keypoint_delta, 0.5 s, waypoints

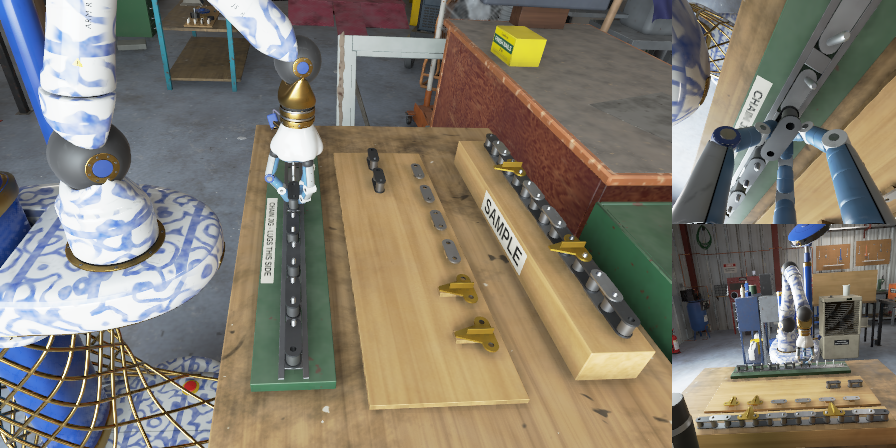R -51 481 719, -1 100 -1, 100 1 6, 7, tips 0 -15 145, 7 6 143, -8 7 143. Base. Camera 533, 3 60 80, 100 -5 0

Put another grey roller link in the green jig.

R500512499507501501492500500t500505497i498496498m501497499 B500500500
